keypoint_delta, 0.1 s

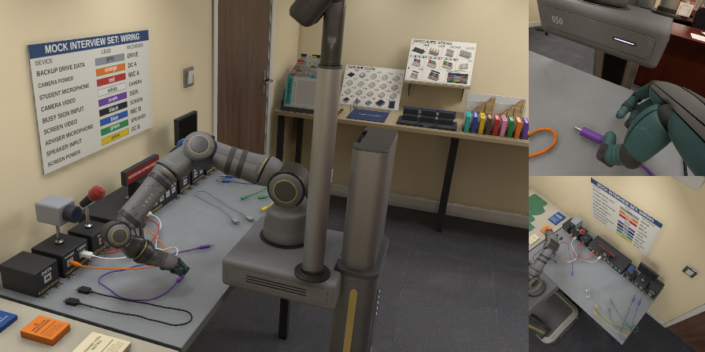R -216 764 1210, 18 84 52, 94 0 -33, 12, tips 14 22 91, 14 57 91, 5 36 62. Base. Camera 806, 1 36 93, 100 -4 0

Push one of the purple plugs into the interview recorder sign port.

R507525518493501500502501497t500500500i500501500m500500500 B500500500
